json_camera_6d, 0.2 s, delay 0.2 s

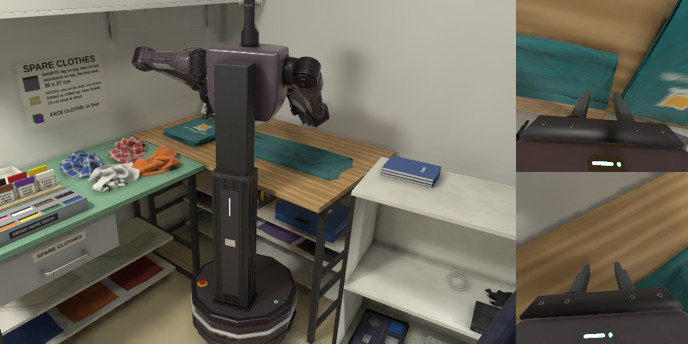R 262 -268 2322, 45 75 48, 41 30 -86, 45. L -175 -240 2248, 34 66 67, -80 -17 57, 42. Base. Camera 1661, 2 -90 -43
{"right": {"position": [0.262, -0.268, 2.322], "rotation": [0.793, -0.584, 0.170, 0.407, 0.302, -0.862], "gripper": 0.045}, "left": {"position": [-0.175, -0.240, 2.248], "rotation": [-0.495, 0.731, -0.469, -0.801, -0.174, 0.573], "gripper": 0.042}, "base": [0.000, 0.000, 0.000]}

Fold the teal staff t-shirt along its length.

{"right": {"position": [0.262, -0.268, 2.322], "rotation": [0.794, -0.584, 0.169, 0.407, 0.303, -0.862], "gripper": 0.045}, "left": {"position": [-0.134, -0.244, 2.258], "rotation": [-0.556, 0.713, -0.428, -0.749, -0.206, 0.630], "gripper": 0.043}, "base": [-0.004, 0.001, 0.076]}
